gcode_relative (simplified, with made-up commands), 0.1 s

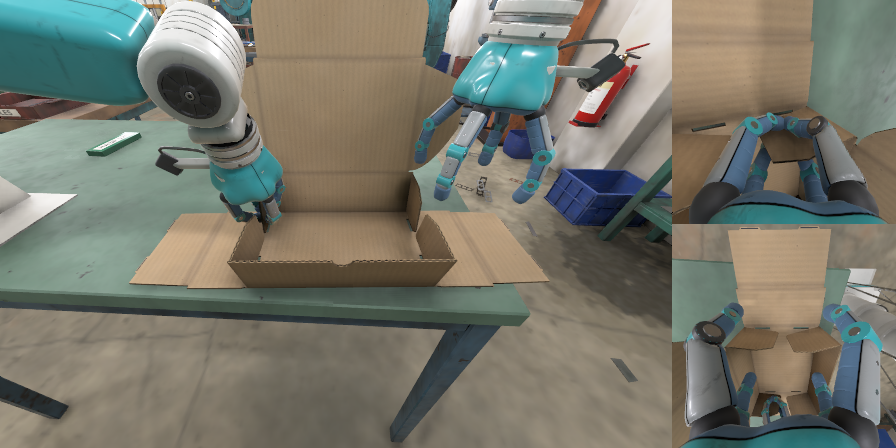R 430 -157 126, 0 4 -100, -71 71 3, 109, tips 0 -62 124, 60 0 124, 0 60 124, -60 0 124. L 467 110 35, 33 0 -94, 67 70 24, 2, tips 0 7 122, 7 0 122, 0 -8 123, -7 0 122. Base. Head 0 40. Camera 161 0 269, 77 0 -64, 0 -100 0

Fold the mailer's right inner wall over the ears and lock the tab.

T1 G91 G1 X0.7 Y-31.4 Z-1.5 A4.4 B0.0 C0.2 S126.1
T2 G91 G1 X0.0 Y0.0 Z0.0 A0.0 B0.0 C0.0 S0.0
